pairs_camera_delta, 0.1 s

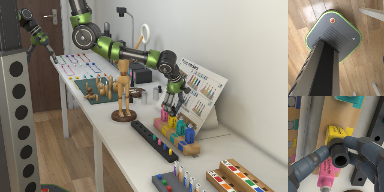R 129 66 1528, -8 95 29, -74 14 -65, 15, tips 0 -16 145, 12 17 146, -12 16 145. L -536 -183 1826, -1 94 34, 100 1 1, 126, tips 0 75 145, 12 -74 147, -12 -74 147. Base. Camera 697, 1 -94 -34

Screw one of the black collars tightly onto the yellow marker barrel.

R: position x=+2 y=+0 z=+0 rotation rx=-0.2 ry=+28.5 rz=+9.3 grip=-15 thumb thumb_x=+0 thumb_y=+12 thumb_z=-4 index index_x=+0 index_y=-11 index_z=-3 middle middle_x=+0 middle_y=-7 middle_z=-2 | L: position x=+0 y=+0 z=+0 rotation rx=-0.1 ry=+0.0 rz=+0.0 | base forward=+0 left=+0 turn_left=+0.0
